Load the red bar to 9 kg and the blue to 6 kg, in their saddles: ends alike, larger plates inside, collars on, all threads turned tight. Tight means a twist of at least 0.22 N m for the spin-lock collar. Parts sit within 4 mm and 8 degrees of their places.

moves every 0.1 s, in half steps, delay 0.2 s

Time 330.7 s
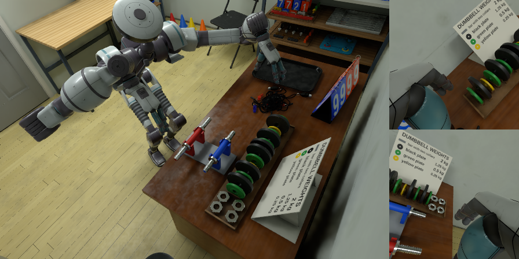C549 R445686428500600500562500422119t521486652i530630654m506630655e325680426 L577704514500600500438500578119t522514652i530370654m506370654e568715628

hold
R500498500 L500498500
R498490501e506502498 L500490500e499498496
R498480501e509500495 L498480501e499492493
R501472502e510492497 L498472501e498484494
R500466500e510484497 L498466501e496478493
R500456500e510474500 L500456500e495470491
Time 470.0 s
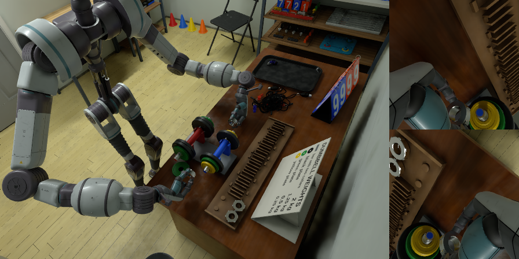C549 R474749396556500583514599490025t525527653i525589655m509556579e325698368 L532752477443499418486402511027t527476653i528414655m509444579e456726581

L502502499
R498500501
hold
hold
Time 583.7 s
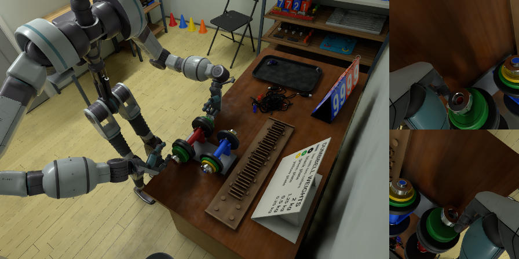C549 R448735423557500582514599491039t521517653i521597654m509555593e315657347 L498747488444499417486401510043t522483653i520395655m509445593e428727600

R544530476i500505501 L526462480i501506500
R530546485i500507501e532530502 L513452489i501506500e520498490
R511556495i499508501 L494448501i501506500
R495558507i498509500 L479448512i500507500
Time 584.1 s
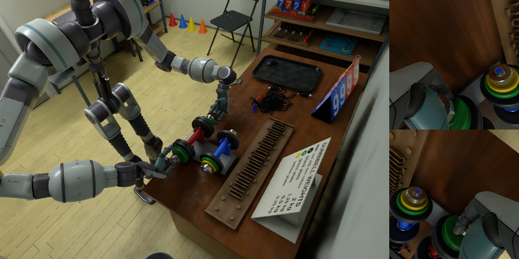C549 R457735417557500582514598491036t521517653i522593654m509555593e321660347 L506743482444500417486401510043t522484653i521395654m509445593e437727595

R476552519i498507500 L463462525
R461538530i498505499 L452480530i498503500
R456514533i498500499 L447504533
R454496534 L449528527i497495500
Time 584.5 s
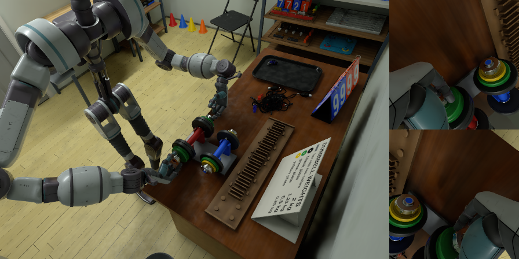C549 R458746417557499582515598491041t521517653i522602655m509555593e324666348 L503734483444500417485402510038t522484653i523404654m509445593e435726597

R463476529i499496500 L463546516i497491500
R474460520i500495500 L482558504i498488501
R493450508i500494500 L504560489i497484501e490512480
R509448496i501494500 L521556479i497484500e506516468
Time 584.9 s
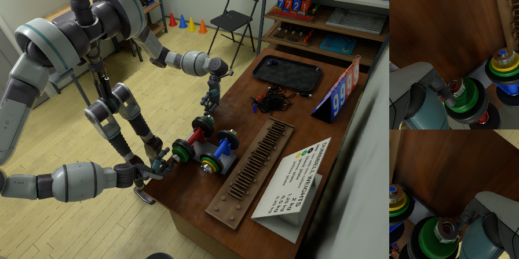C549 R449746424557499582515598491042t521517653i520605654m509555593e319664349 L494737490444501417485402509034t522483653i522412654m509445593e426725603

R528454484 L538538468i499491499
R540464473i501496500 L544520467
R549486469e530504492 L544498467i500500501
R550508471i500503501 L539480472i501503500
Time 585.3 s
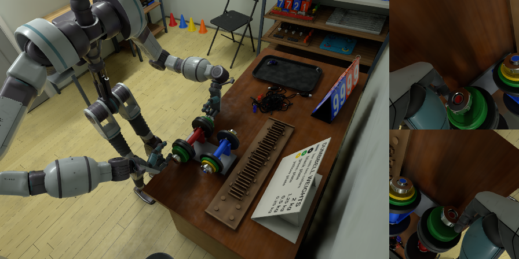C549 R450734423557500582514599491038t521517653i521595654m509555593e317658347 L498747485444499417486401510043t522483653i520394654m509445593e430728597

R544532476i500505501 L528462480i501505500
R531546482i500507501 L513450489i501506500
R513558496i499508500 L494448501i501506500
R495558507i498508500 L479450512i501507500
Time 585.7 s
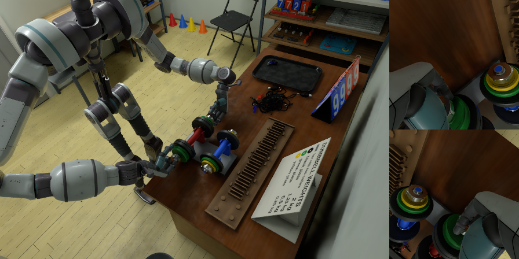C549 R458735418557500582514599491036t521517653i522593655m509555593e323660346 L505744481444500417486401510043t522484653i521395654m509445593e436728593

R477550520i498507500 L462462523i500506500
R461536530 L451480531i499503500
R454516534 L445504534i498500500
R454498534i499498499 L445526529i497495500e442498522
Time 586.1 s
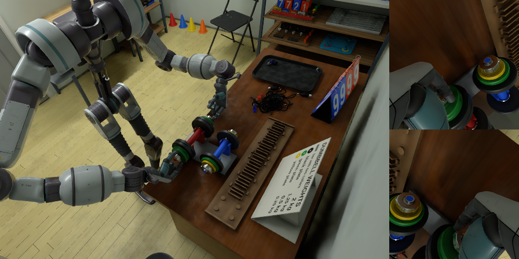C549 R459746418557499582515598491041t521517653i522603655m509555593e325667348 L503734482444500417485402510039t522484653i523403655m509445593e435727597

R462476528i499496499 L454548520i497491500e444502510
R476458519i500495499 L468562511i497489500e454504502
R490450507i500495500 L492574497i498488500
R508446498i500495500 L517574485i498492500
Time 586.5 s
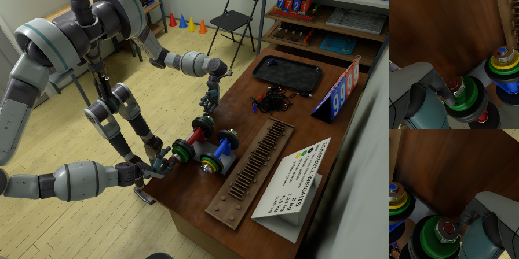C549 R450746425557499582515598491042t521517653i520604654m509555593e320664349 L493737489444501417485402509036t522483653i522409654m509445593e425726602

R526452485i501495500e508478489 L540550472i500499500
R541464475i501496500e520488490 L548526467i501502500
R551486468 L535508476i501503500
R555506466i500502501 L515502490i501503500
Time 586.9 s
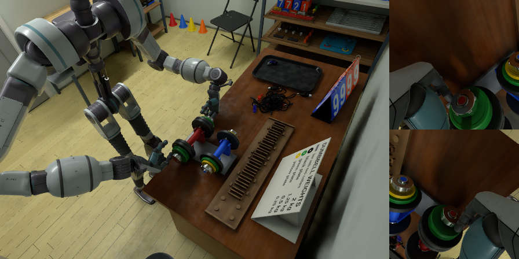C549 R450735426557500582514599491039t521517653i521597654m509555593e318658347 L495750486444499417486402511042t522483653i520397654m509445593e425728598

R550528471i500504501
R541546475i499506501 Li500501500
R524564486i500506500
R504574500
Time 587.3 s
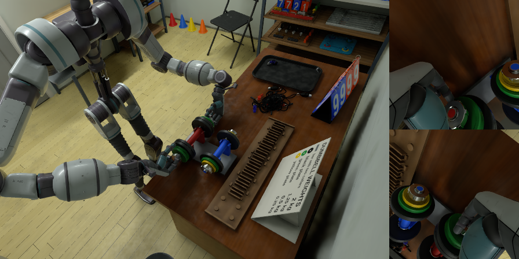C549 R460735419556500583514599491037t521517653i522595655m509555593e325661346 L499751483444500417486401510040t522484653i521401654m509445593e429729595

R472564520
R450544534i500499500e479506506
R457522526
hold
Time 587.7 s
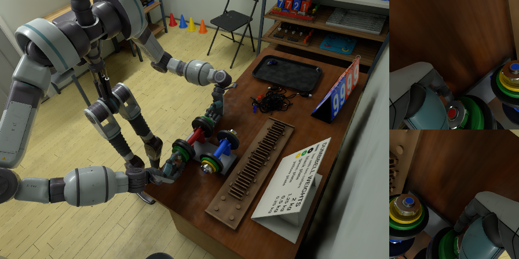C549 R460749420556499583515599491040t521517653i522601655m509555593e326669349 L499751483444500417486401510040t522484653i521401654m509445593e429729595

hold
hold
hold
hold
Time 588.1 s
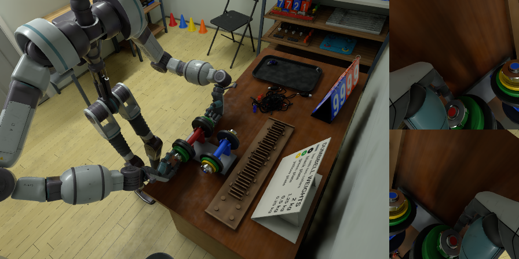C549 R456751422557499582515598491040t521517653i521599655m509555593e325669349 L499751483444500417486401510040t522484653i521401654m509445593e429729595

R503500496 L504500503
R506500495 L508500503
R506500495 L508492503
L504482500
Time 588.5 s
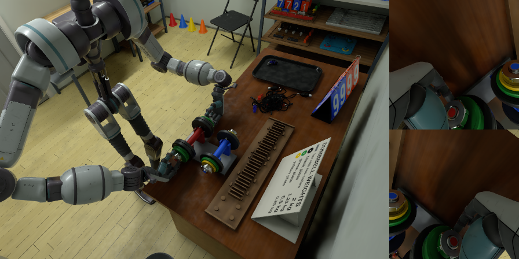C549 R456751422557499582515598491040t521517653i521599655m509555593e325669349 L499751483444500417486401510040t522484653i521401654m509445593e429729595

L513472491
L526468480
L526458480
L516450488
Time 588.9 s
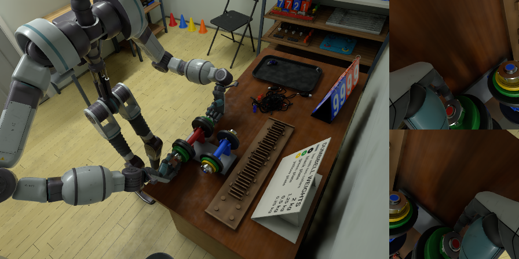C549 R457751421557499582515598491040t521517653i521599655m509555593e326669349 L501748483444500417486401510040t522484653i521400654m509445593e431728595

L497444499i501504500
L482442509i500505500e496496511
L462446523i500505500
L448460535
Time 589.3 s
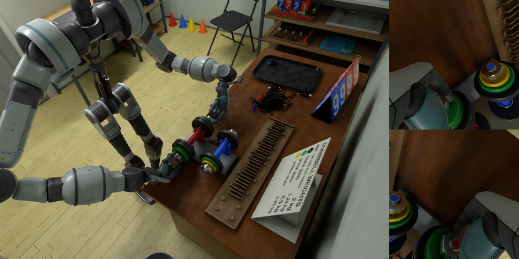C549 R457751421557499582515599491040t521517653i521599655m509555593e325669349 L505738480444500417486401510041t522484653i522398654m509445593e437727594

L436494543i499501500
L438528542i499499500
L457560530i500498500
L482578513i500498500e459506498
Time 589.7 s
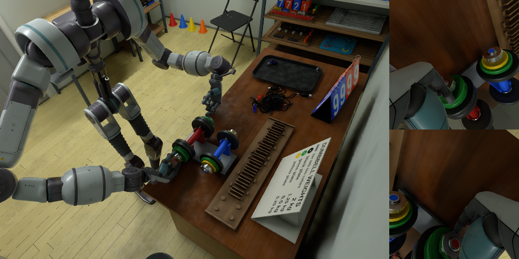C549 R457751421557499582515599491040t521517653i521599655m509555593e325669349 L495731486444500417485402509039t522484653i522403654m509445593e429726601

L508584494e488514477
L530574479
L547548468
L551520464
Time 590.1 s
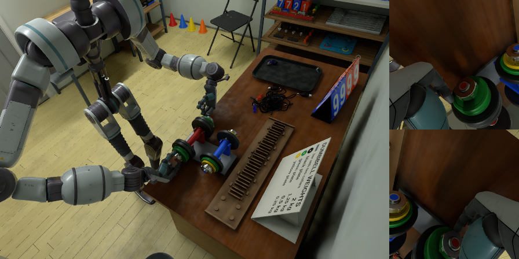C549 R457751421557499582515598491040t521517653i521599655m509555593e325669349 L490745490444499417486402510039t521483653i521401654m509445593e420727602

L535506476
L513502491
hold
hold
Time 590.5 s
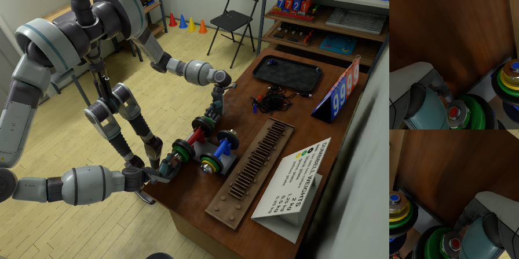C549 R457751421557499582515599491040t521517653i521599655m509555593e325669349 L499751483443499418486401510039t522483653i521401654m509445593e429729595

hold
hold
R502500499492500488500 L504500498507500510500
R500500500484500477500 L507498496515500522500
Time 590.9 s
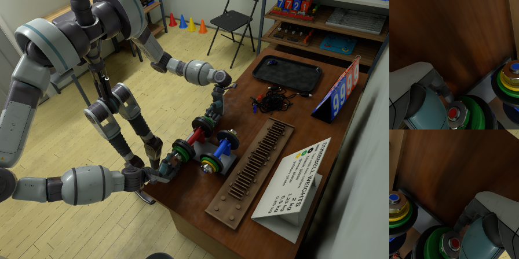C549 R456751422557499582515598491040t521517653i521599655m509555593e325669349 L499751483444500417486401510039t522483653i521401654m509445593e429729595

R498500501477500467500 L507498496520500532500
R500502500473502464500t500502500i500498500 L502500499524502535500t500498500i500502500
R500502500476502465500t500505500i500495500e475522517 L500500500522502531500t500495500i500505500
R500500500480500469500t501509499i501491499m500500499 L500500500520502526500t500490499i501509499m500500499e541490498
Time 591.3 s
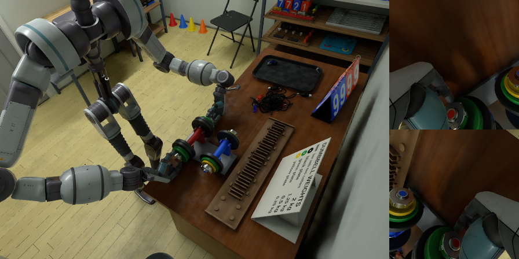C549 R457751422556499583532593479040t521517653i521599655m509555593e321671351 L500751483444499417503400499039t522483653i521401654m509445593e437728593

R498500501483500475500t500501500i500499500m499500500 L500500500517502525500t500499500i500501500m500500501e545482509
R498500501483502475500t500503500i500496500 L500500500516500523500t500497500i500503500m500500501e551474517
R500500500483502475500t499510499i501490499m500499497 L500500500516500523500t501489499i501510499m500500497e552470519
R500502500483502475500t500517498i502482497m500500496 L500500500516502523500t501481497i502518497m500501496e551472513
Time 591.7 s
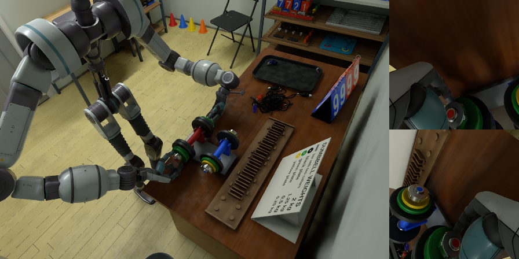C549 R457751422556500583548581468034t523520653i522594654m509555592e317676355 L500751483444499417520403487033t521480653i522407654m509445592e444726593

R500500500482500473500t501515498i502485497m500500496e447572573 L500500500517502525500t501485498m500501496
R499502503481500471500t501511499i501490499m500500496e448578584 L500500500518502527500t501489498i502513498m500500496e547478501
R498502501482502473500t500507499i500494499m500500496e455570580 L502500499516500523500t502494499i501507499m500500496e548472507
Rt499504500i500496500m500500496 L503500501511500513500t502496500i500503500m500500496
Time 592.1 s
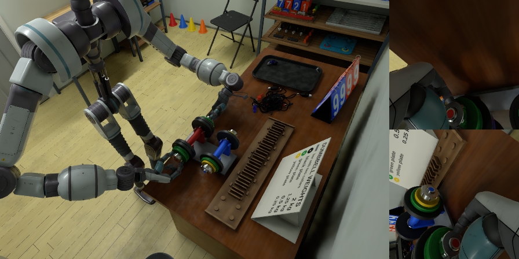C549 R457751421556500583564564457027t522524653i522589654m508555588e305692370 L500751483444499417539412474027t520476653i522411654m509446589e456719596

Rt499503500i501497500m500500496 L503500501504500504500t502498500i500502500m500500496
R500500500501500497500t499501500i500498500 L500500500t502499500i500501500
Rt500507499i501492499m501500500 Lt502493499i501507499m500499499
Rt501520496i503480496 Lt502480497i503520496m500499501
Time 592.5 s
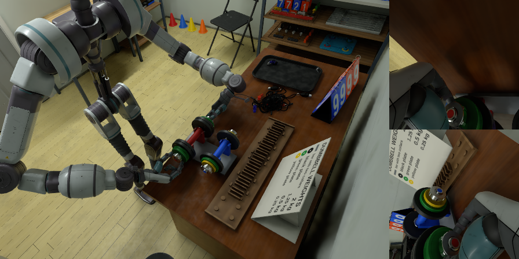C549 R457751421557500582569555453028t522524653i522590655m508555584e302697376 L500751483444500417546417469028t521476653i522410654m509446584e460717597

Rt502534491i505467490 Lt503467492i505532491m500499500
Rt503538488i506463487m500501498 Lt503463489i506536488m500500498
R501500502502500504500t504540487i507461486m500501497 L500500500496500497500t504461488i507538487m500500497
R503500501510500515500m500500497e525462452 L500500500489500487500m500500497
